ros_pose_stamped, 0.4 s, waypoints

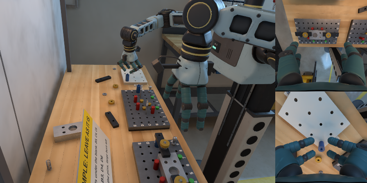R 426 -320 63, -10 -9 -99, -69 72 0, 27, tips 19 -22 109, 19 22 109, -19 21 109, -19 -22 109. L 401 300 251, 0 0 -100, 0 -100 0, 112, tips 19 66 131, 19 -66 131, -19 -66 131, -19 66 131. Base. Camera 605 666 516, -20 -84 -50, -98 18 9
right_pose: {position: {x: 0.4257, y: -0.3197, z: 0.0632}, orientation: {x: 0.371, y: -0.926, z: 0.025, w: 0.064}}
right_gripper: {position: 0.0271}
right_thumb: {thumb_x: 0.0186, thumb_y: -0.0216, thumb_z: 0.1091}
right_index: {index_x: 0.0186, index_y: 0.0216, index_z: 0.1092}
right_middle: {middle_x: -0.0186, middle_y: 0.0212, middle_z: 0.1088}
right_ring: {ring_x: -0.0186, ring_y: -0.0217, ring_z: 0.1089}
left_pose: {position: {x: 0.4014, y: 0.2999, z: 0.2510}, orientation: {x: 1.000, y: 0.000, z: -0.001, w: 0.000}}
left_gripper: {position: 0.1117}
left_thumb: {thumb_x: 0.0186, thumb_y: 0.0661, thumb_z: 0.1310}
left_index: {index_x: 0.0186, index_y: -0.0661, index_z: 0.1310}
left_middle: {middle_x: -0.0186, middle_y: -0.0661, middle_z: 0.1310}
left_ring: {ring_x: -0.0186, ring_y: 0.0661, ring_z: 0.1310}
base: {forward: 0.0000, left: 0.0000, turn_left: 0.000}

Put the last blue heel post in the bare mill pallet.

right_pose: {position: {x: 0.4270, y: -0.3178, z: 0.0337}, orientation: {x: 0.371, y: -0.926, z: 0.025, w: 0.064}}
right_thumb: {thumb_x: 0.0186, thumb_y: -0.0220, thumb_z: 0.1090}
right_index: {index_x: 0.0186, index_y: 0.0217, index_z: 0.1091}
right_middle: {middle_x: -0.0186, middle_y: 0.0213, middle_z: 0.1087}
right_ring: {ring_x: -0.0186, ring_y: -0.0218, ring_z: 0.1089}
left_pose: {position: {x: 0.4015, y: 0.3001, z: 0.2509}, orientation: {x: 1.000, y: 0.000, z: -0.001, w: 0.000}}
